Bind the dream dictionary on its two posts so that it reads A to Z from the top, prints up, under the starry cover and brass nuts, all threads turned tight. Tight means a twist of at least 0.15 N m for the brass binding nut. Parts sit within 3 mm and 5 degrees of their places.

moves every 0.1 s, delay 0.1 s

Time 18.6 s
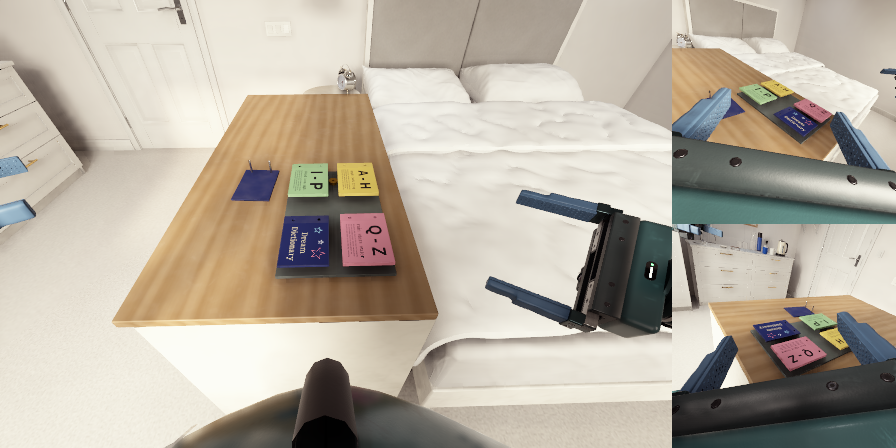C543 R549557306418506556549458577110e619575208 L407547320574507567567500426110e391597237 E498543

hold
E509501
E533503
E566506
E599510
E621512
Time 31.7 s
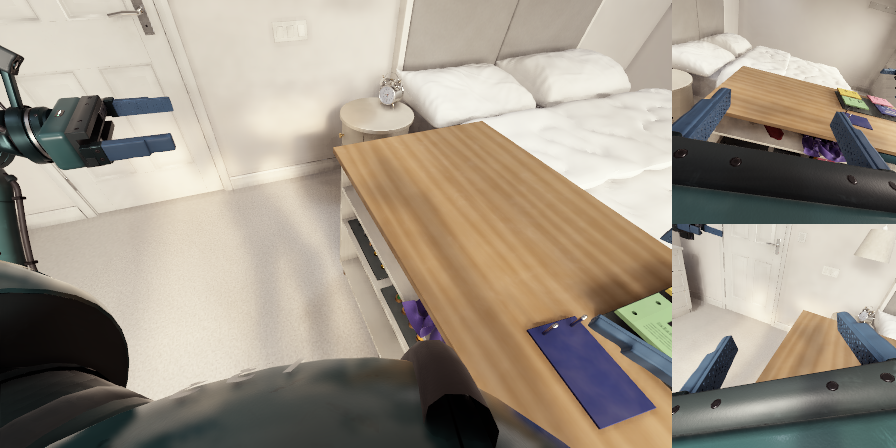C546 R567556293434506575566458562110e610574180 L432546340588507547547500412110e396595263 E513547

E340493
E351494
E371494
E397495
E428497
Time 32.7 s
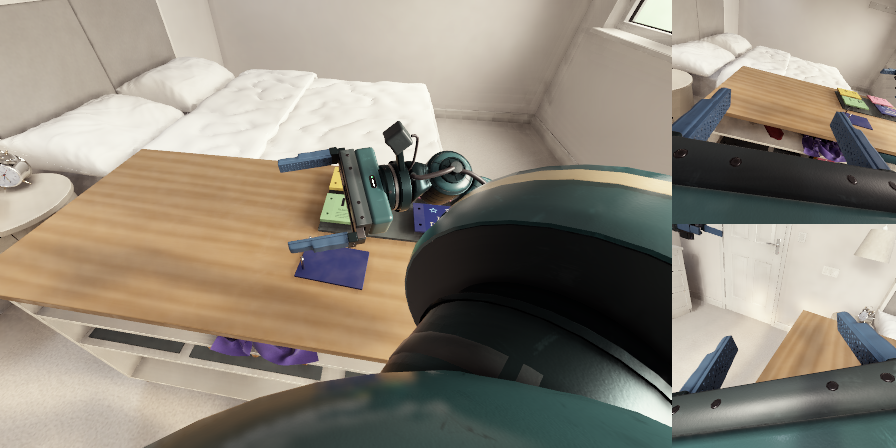C544 R483557320401506484483458589110e601575296 L370546231508507599600500492110e416596160 E455544

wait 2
R506503507499501498500
R512508515498503495500
R520513525497504491500
R526517533497505488500
R531519538496506487500e508487497
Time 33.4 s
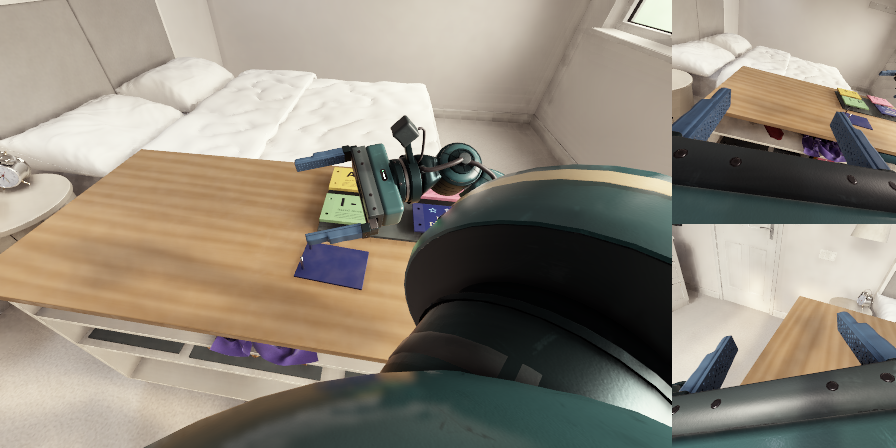C544 R489562328402516488483463591110e602574294 L370546231508507599600500492110e416596160 E455544

R533520540496507486500e505491500
R533521541496507486500e501496503
R533521541496507486500e500495507
R534521541496507485500e498497510
R535522541496507485500
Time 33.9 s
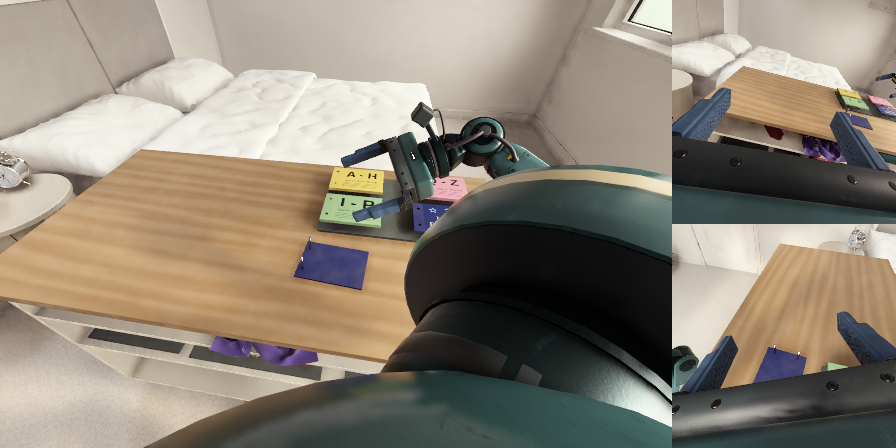C544 R507573349408540498487475596110e604570294 L370546231508507599600500492110e416596160 E455544

R534522541496507485500
R534522541496507485500
R535521541496507485500e496491519
R535521541496508485500e494491520
R535521541496508485500e495484522
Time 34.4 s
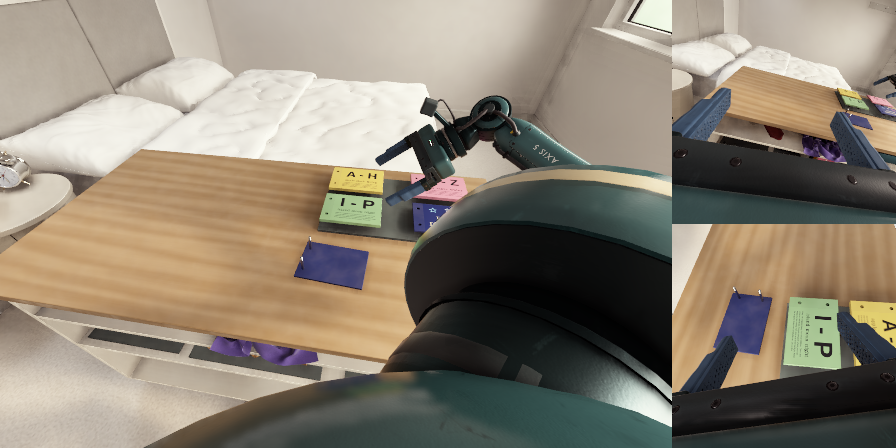C544 R527585371423563504494486599110e603565303 L370546231508507599600500492110e416596160 E455544

R535521540496507485500e495478524
R535521540496507485500
R535521541496507485500
R535521541496507485500
R535520540497507485500
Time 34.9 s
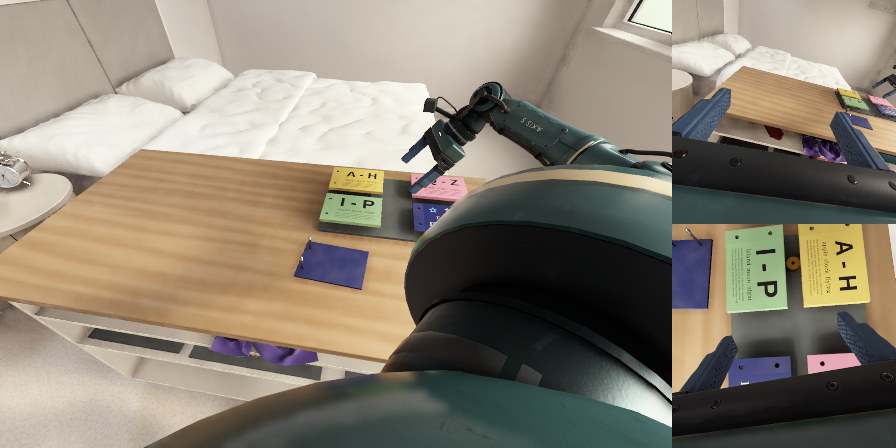C544 R547597393444582506505496600110e599554316 L370546231508507599600500492110e416596160 E455544

R532519537497507486500
R529517534497506487500
R522513527498505490500
R515508519500503493500e474478520
R508504509e485488512
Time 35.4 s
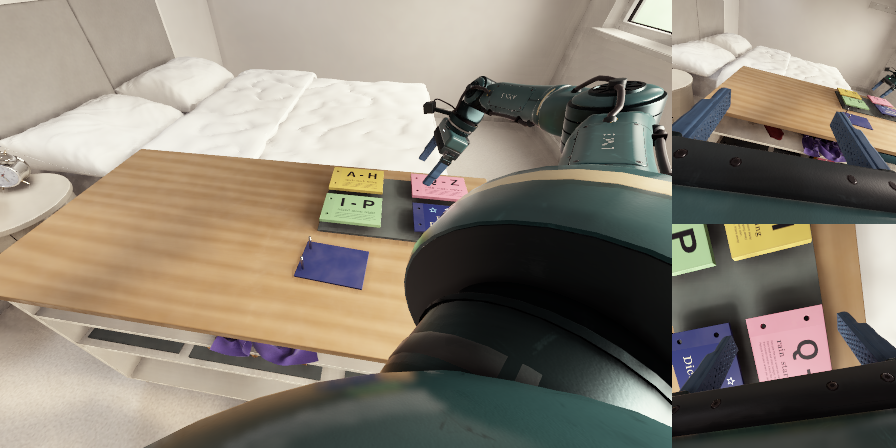C544 R562605409463593505515501599110e586536333 L370546231508507599600500492110e416596160 E455544

R502501504501501499500
hold
hold
R504506494500501500500
R507513489
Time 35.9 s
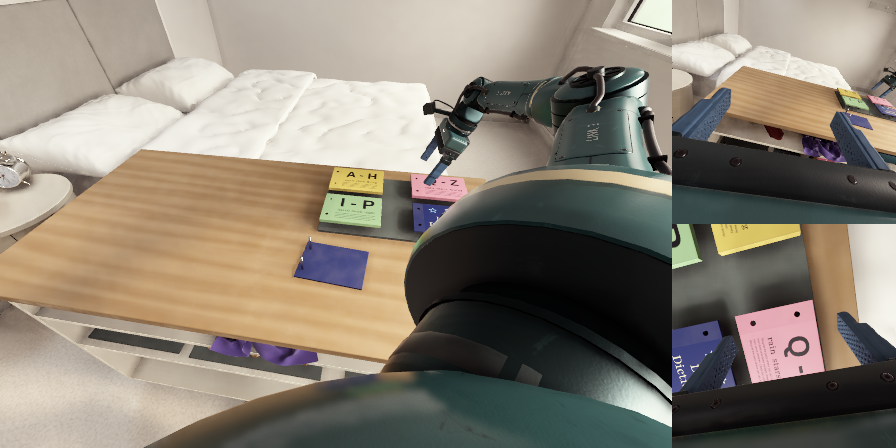C544 R564606411465594506516500599110e582533336 L370547231508507599600500492110e416596160 E455544

R505519491500501500500
R501521497
R500519500
R500514501
R500507500
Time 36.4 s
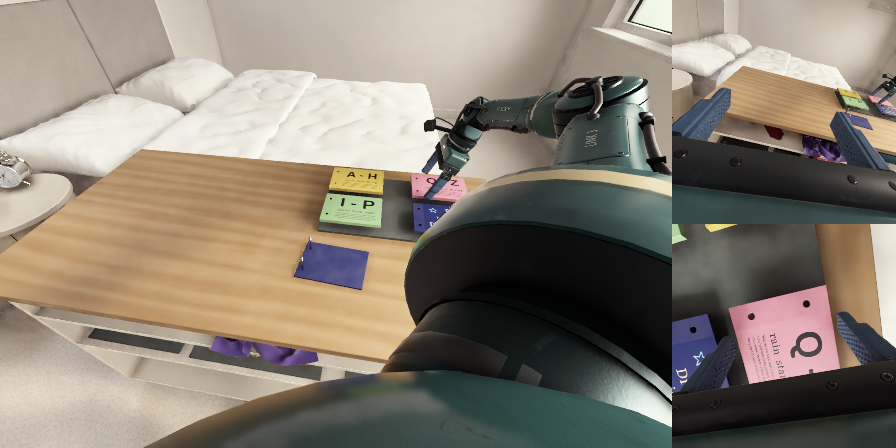C544 R565616408465594506517500599110e584536335 L370547231508507599600500492110e416596160 E455544

hold
hold
R500500500500500500460
R500500500500500500460
R500500500500500500460
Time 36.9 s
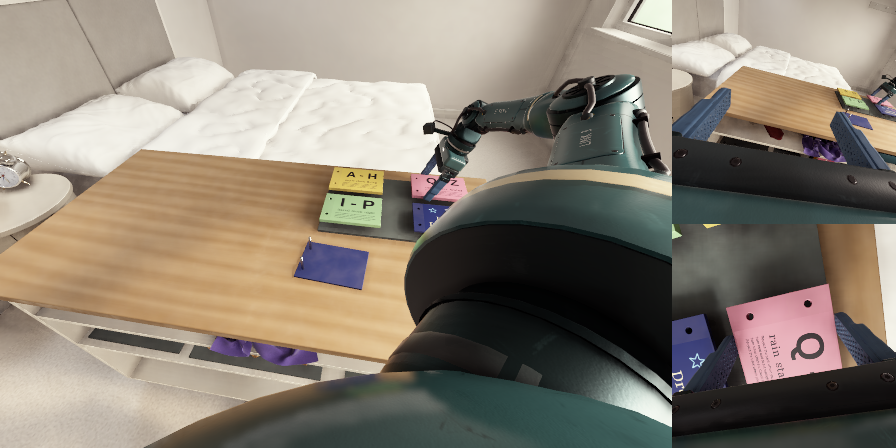C544 R565617408465594506517500599105e583536336 L370547231508507599600500492110e416596160 E455544

R500500500500500500490
R500500500500500500490
R500500500500500500490
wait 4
R501490500
R500481498
R494480492499500500500
R488483486
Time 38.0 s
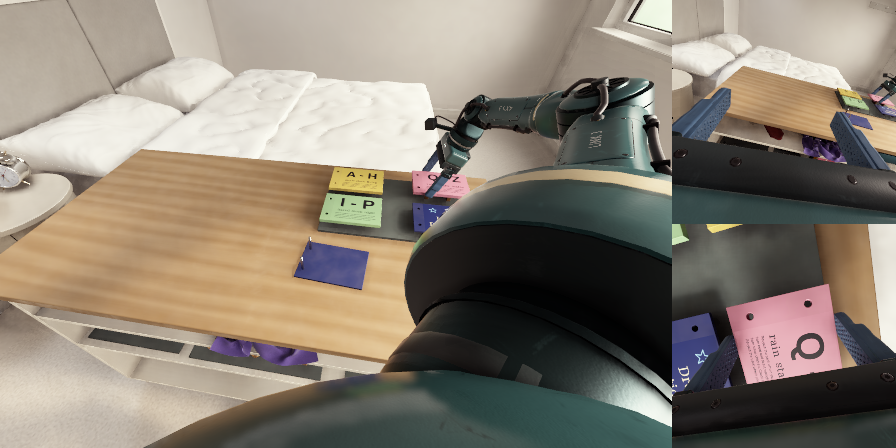C544 R565613407465594506517500599104e585536333 L370547231508507599600500492110e416596160 E455544

R482485482
R474489475500501500500e517530478
R466494467
R462497463499501499500
R460497463499501500500
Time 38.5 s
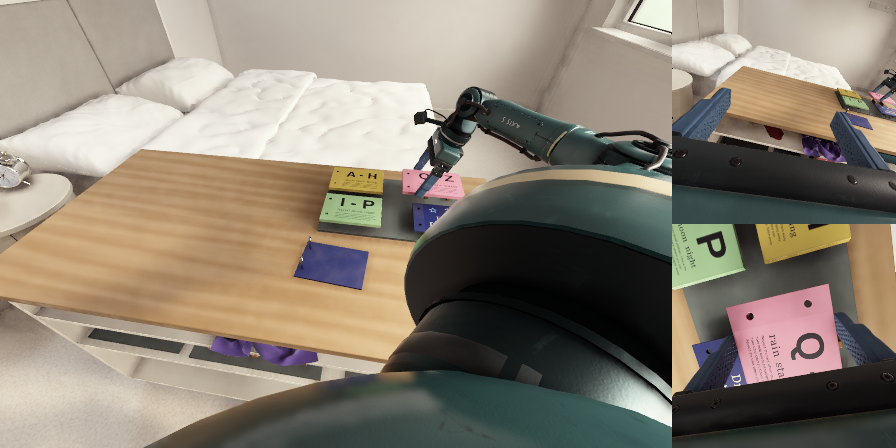C544 R552606396465594507518499598104e595552322 L370546231508507599600500492110e416596160 E455544

R459499463499501500500
R459501463
R460502463
R460502463499501500500
R460503463e499494504
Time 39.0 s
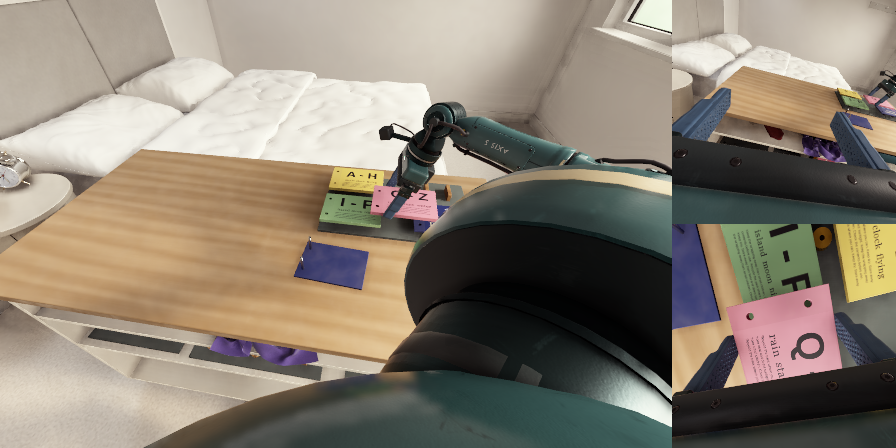C544 R530605377466594508520499598104e598557317 L370546231508507599600500492110e416596160 E455544

R460504463e496490509
R460505463499501500500e493486514
R461505464e488479520
R464504467e485472523
R468504471500500500500
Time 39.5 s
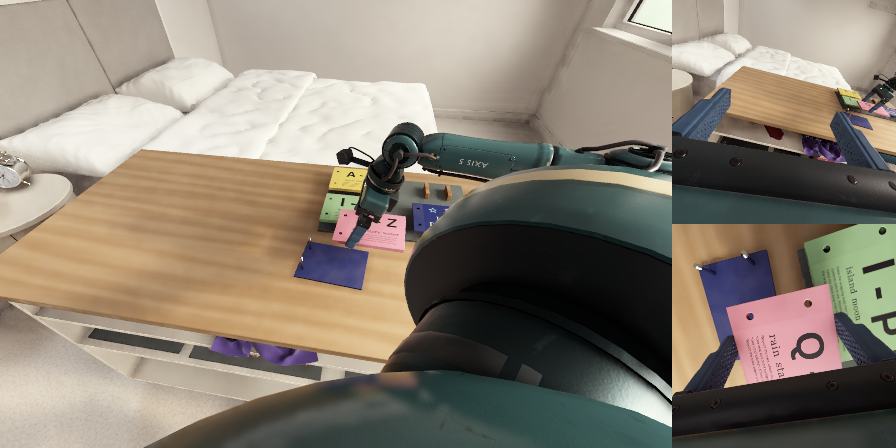C544 R508607357466594508522500597104e595550323 L370546231508507599600500492110e416596160 E455544

R476504479
R485503486
R493501493
hold
hold
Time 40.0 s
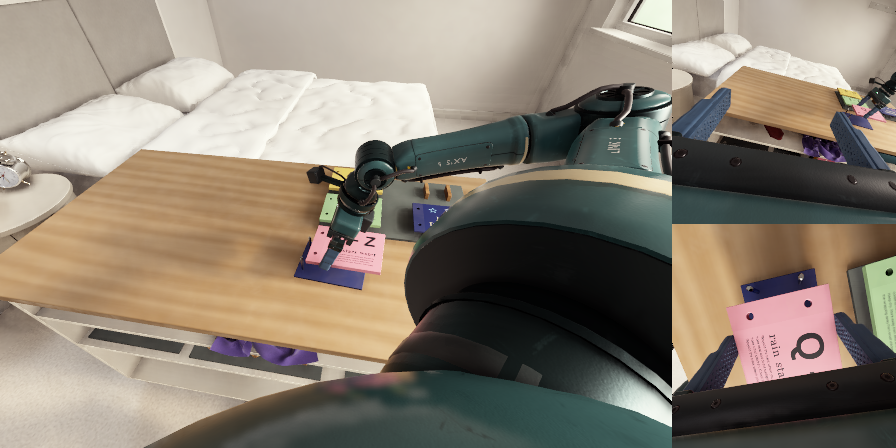C544 R497609347466594508522500597104e587537332 L370547231508507599600500492110e416596160 E455544

R500500501500501500500
hold
R498500501
R492499502
R486499503
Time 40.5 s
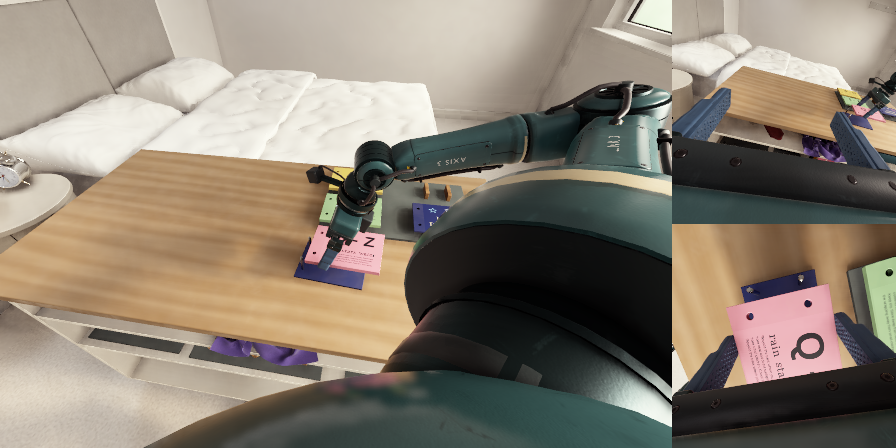C544 R497609347466594508523500597104e586536333 L370547231508507599600500492110e416596160 E455544

R483500503
R485502503
R491504502
R496506501
R499507501
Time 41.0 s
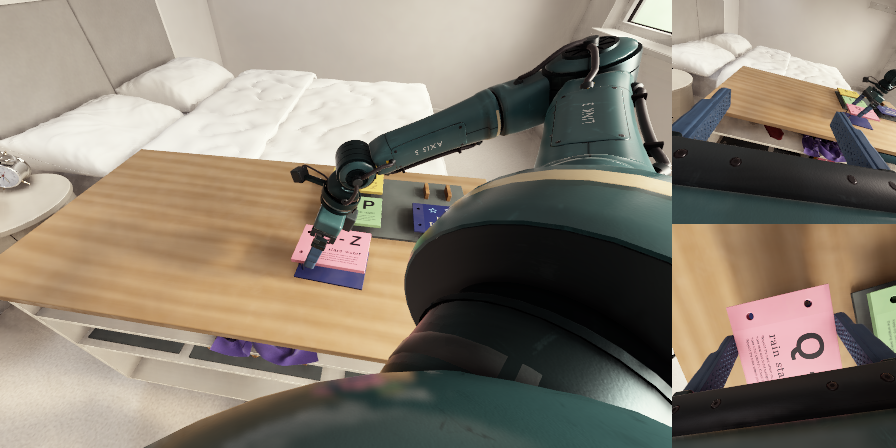C544 R490610349466594508523500597104e576526339 L370547231508507599600500492110e416596160 E455544

R500508500
R500510500
R501516500e488494505
R501520500e485493506
R501519500e486497506
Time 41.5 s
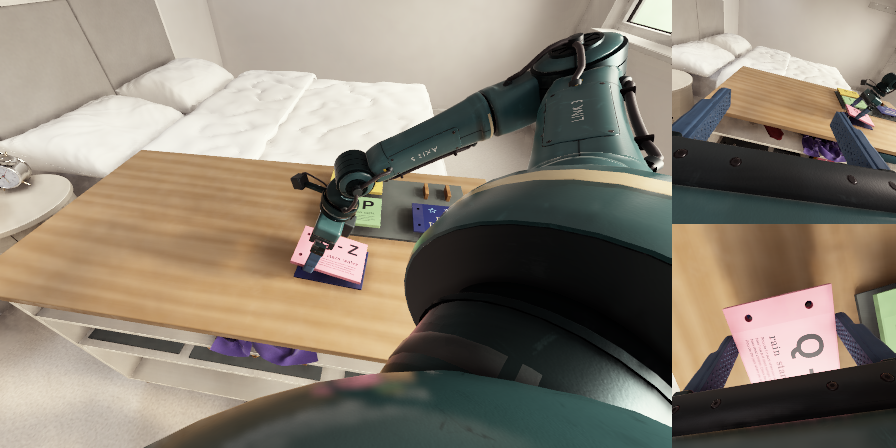C544 R489614349465593509523500597104e572525341 L370547231508507599600500492110e416596160 E455544

R501524500e483499508
R500520500e487500506
R500508500e495500502
hold
hold
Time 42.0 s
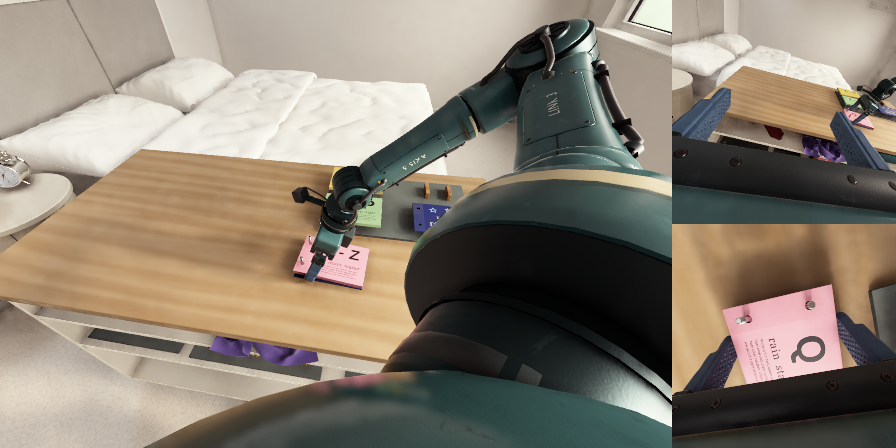C544 R490621349467594508523500597105e567523343 L370547231508507599600500492110e416596160 E455544

hold
R500501500500500499500e491495502
R499503500499500496500e485490504
R499503500499500495500e481489504
R500503500499500495500
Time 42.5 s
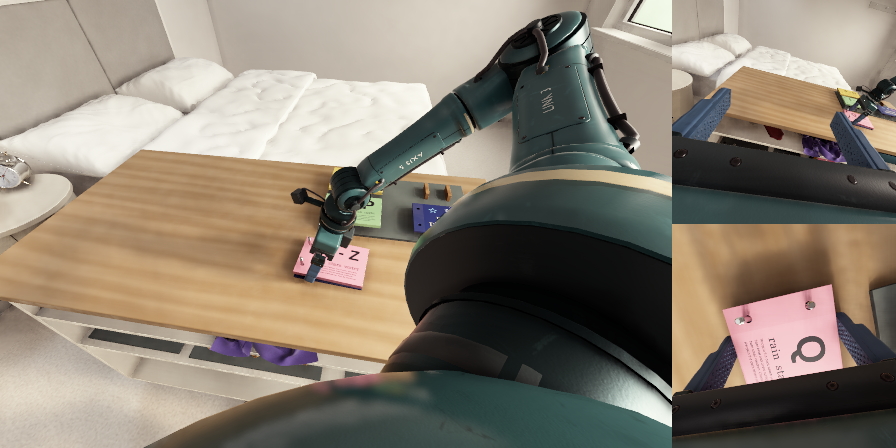C544 R489622349469595507523500597104e563521344 L370546231508507599600500492110e416596160 E455544

Re486493502
R501503500501501498500
hold
hold
R500503500501500500510
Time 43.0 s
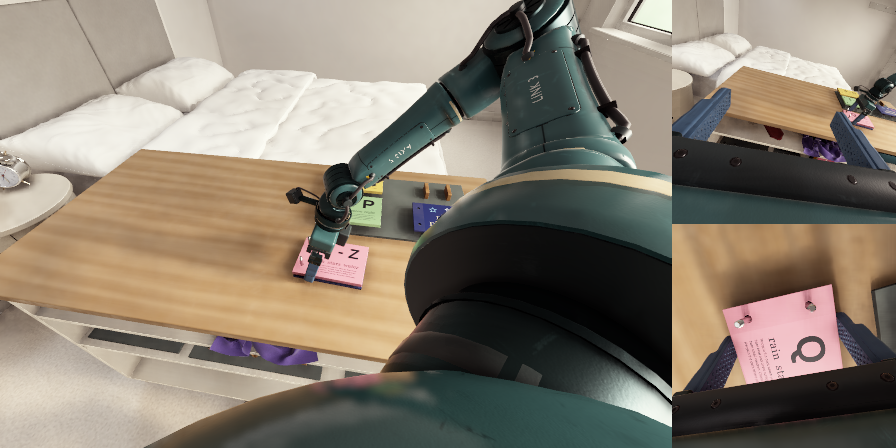C544 R490622349473596506523501597104e558518345 L370546231508507599600500492110e416596160 E455544

hold
hold
hold
R501502500
R501496501
R502487501
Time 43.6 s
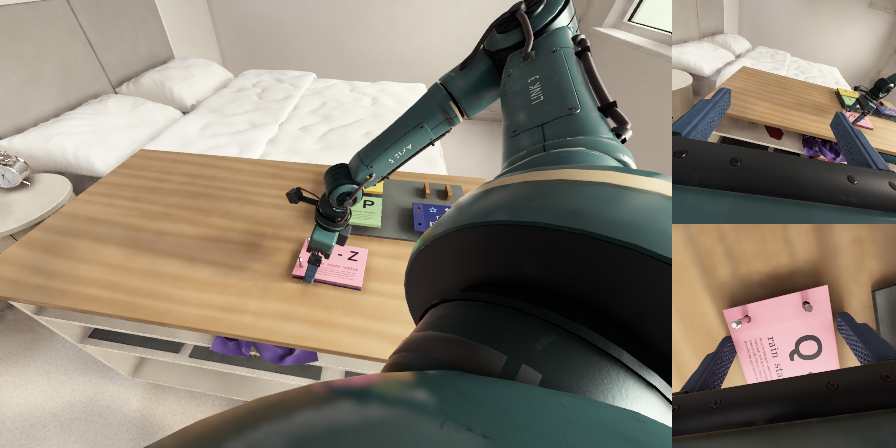C544 R489622349473596506523501597110e558518345 L370546231508507599600500492110e416596160 E455544

R501475500
R501467500
R500467500500500499500
R500473500
R500485500
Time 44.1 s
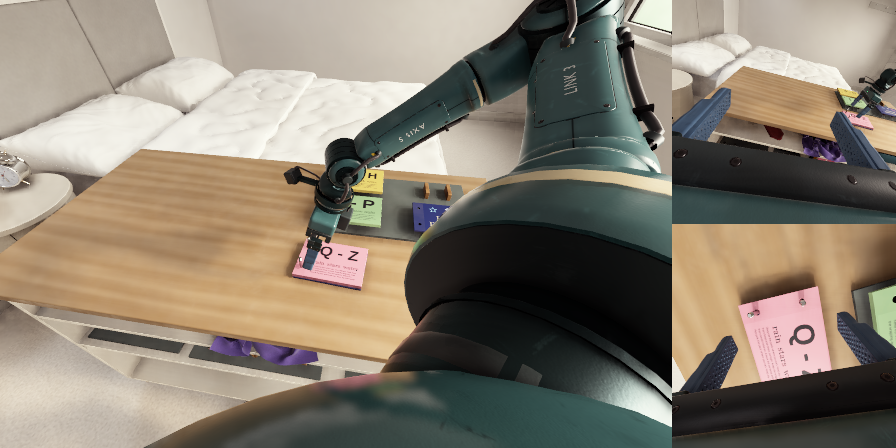C544 R490609349474596507523500597110e565513341 L370546231508507599600500492110e415596160 E455544

hold
hold
hold
hold
R501499503
R503496511502501501500
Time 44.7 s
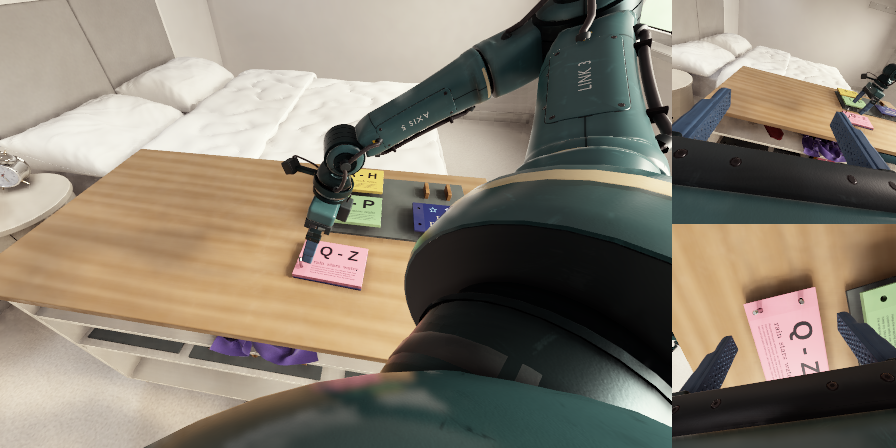C544 R490605349474596506523500597110e567512340 L370546231508507599600500492110e416596160 E455544

R507492521504502501500e515508496
R512489529506502501500e521513494
R516486537508503501500e524517492
R521485542508504500500e528522490
R526486543507505500500e527528489
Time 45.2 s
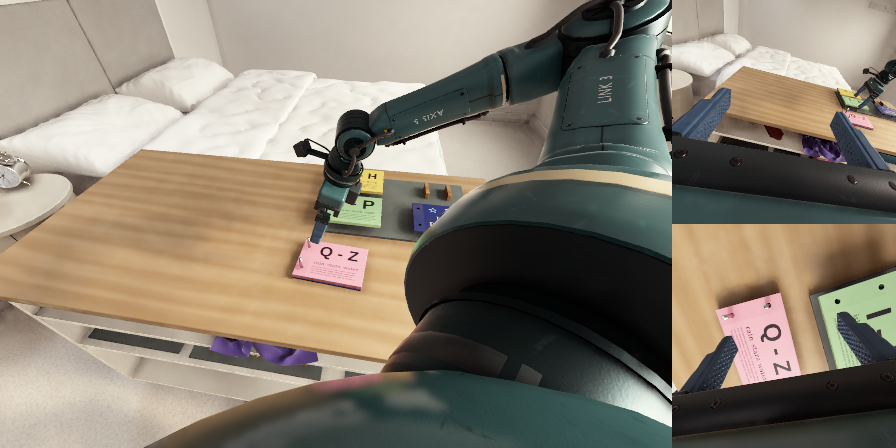C544 R495601361473595515527492596110e576518337 L370546231508507599600500492110e416596160 E455544

R529489541506505500500e526533488
R530493537504504499500e522540489
R528499531502503499500e516546490
R523505525500501500500e508549492
R516510518497499500500e499550495
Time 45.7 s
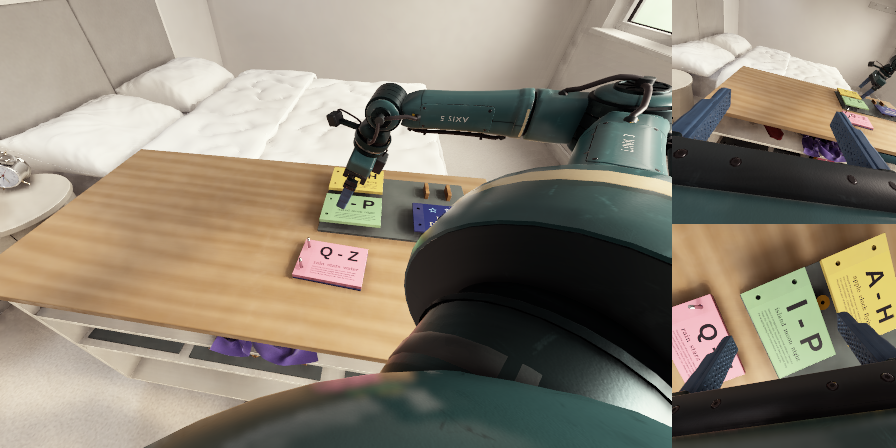C544 R509596382474593525534484593110e588538331 L370546231508507599600500492110e416596160 E455544

R507513511496498500500e491548498
R498515505495496500500e484546500
R491515501494494501500e479542502
R486513498494493501500e476535503
R484511496494492501500e476528503
